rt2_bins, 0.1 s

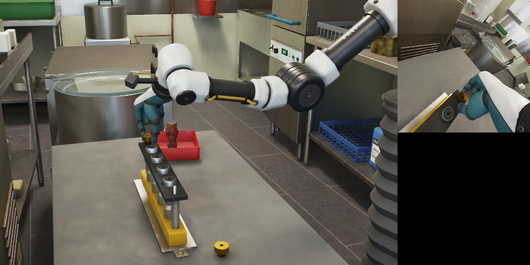R 542 -506 136, 0 0 -100, 1 -100 0, 12, tips 10 28 123, 15 66 126, 7 45 63, -10 43 56, -22 41 51. Base. Camera 1088 447 538, -56 -76 -34, -81 59 0

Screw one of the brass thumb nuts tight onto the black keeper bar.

0 128 128 129 128 128 128 198 129 122 128 128 134 128 128 128 130 128 128 129 128 128 129 128 128 128
